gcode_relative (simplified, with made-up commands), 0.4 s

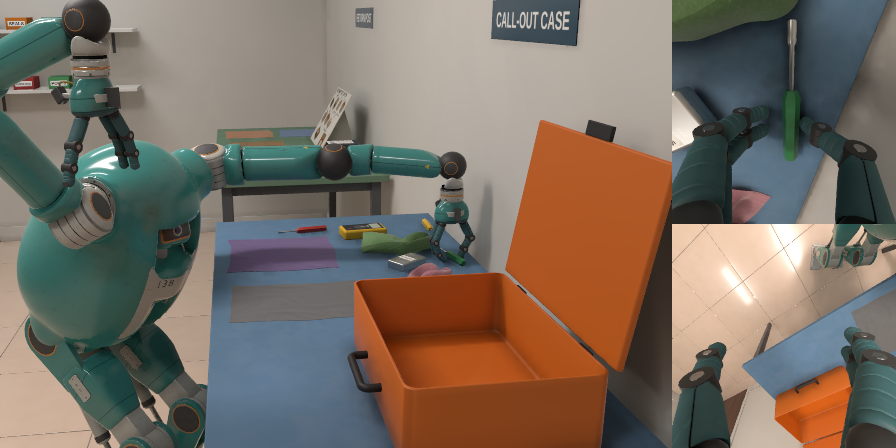R 306 -426 1180, 0 0 -100, 0 100 0, 126, tips 0 -75 146, 12 74 147, -12 74 147. L 692 427 817, 2 0 -100, 80 60 2, 34, tips 0 26 145, 12 -24 146, -12 -25 146. Base. Camera 1117 -1383 1419, -37 89 -27, 92 38 -1

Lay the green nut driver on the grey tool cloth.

T2 G91 G1 X-3.6 Y-2.4 Z-0.1 A-0.7 B1.2 C-0.1 S34.2
